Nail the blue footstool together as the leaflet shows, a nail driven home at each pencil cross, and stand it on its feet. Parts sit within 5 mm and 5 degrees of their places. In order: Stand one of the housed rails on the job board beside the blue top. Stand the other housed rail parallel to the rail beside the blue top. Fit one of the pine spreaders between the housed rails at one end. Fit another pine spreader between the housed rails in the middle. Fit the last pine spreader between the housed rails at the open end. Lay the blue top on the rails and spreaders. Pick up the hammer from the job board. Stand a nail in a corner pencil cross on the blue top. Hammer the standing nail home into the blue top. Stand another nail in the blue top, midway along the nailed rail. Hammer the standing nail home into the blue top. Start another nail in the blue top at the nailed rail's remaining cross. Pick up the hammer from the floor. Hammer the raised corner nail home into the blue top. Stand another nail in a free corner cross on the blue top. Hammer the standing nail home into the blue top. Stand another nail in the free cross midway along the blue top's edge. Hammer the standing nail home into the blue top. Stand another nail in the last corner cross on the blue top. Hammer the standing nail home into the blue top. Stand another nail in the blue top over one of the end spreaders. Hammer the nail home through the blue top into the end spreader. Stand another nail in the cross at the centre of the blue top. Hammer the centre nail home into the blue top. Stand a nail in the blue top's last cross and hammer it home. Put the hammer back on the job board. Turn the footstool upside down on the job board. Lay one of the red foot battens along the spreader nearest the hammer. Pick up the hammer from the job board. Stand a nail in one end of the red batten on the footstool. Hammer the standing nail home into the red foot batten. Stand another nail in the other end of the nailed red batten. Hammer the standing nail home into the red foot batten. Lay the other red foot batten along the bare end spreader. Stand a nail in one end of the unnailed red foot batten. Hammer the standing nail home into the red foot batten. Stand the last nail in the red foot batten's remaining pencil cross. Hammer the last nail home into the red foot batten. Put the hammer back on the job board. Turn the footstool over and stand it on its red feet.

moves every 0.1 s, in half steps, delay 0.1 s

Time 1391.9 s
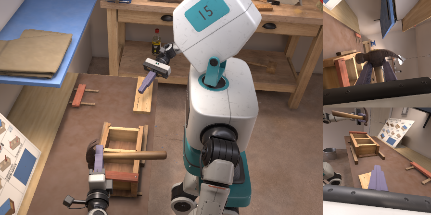C542 R491759561452535420414500552000e590700611 L462730447491500600500400500031e538744358

R480488397498488501500
R477490394498490501500
R477490394500490500500
R479490393501488502500
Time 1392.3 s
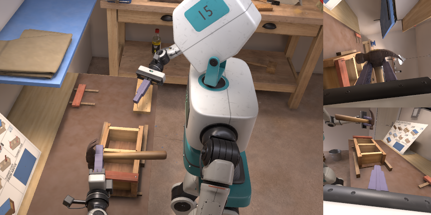C542 R486757538459534416410501544000e578700614 L462730447491500600500400500031e538744358

R479490393501488502500
R479492395500490500500
R479492395500490500500
R479490393500490500500
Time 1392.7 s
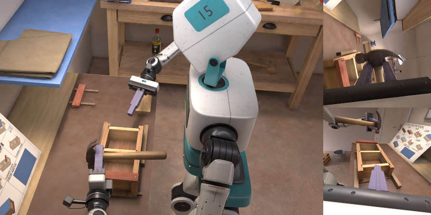C542 R482755514466534412407500536000e558700616 L462730447491500600500400500031e538744358

R477490394500490500500e383498483
R477492394500490500500e380496471
R477492396500490500500e382498460
R477492396500488500500
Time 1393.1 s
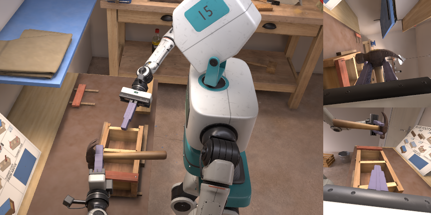C542 R477753491474534410404501528000e532700610 L462730447491500600500400500031e538744358

R477490396501488502500
R477490394501490502500
R476490397500492500500
R477492402500492500500
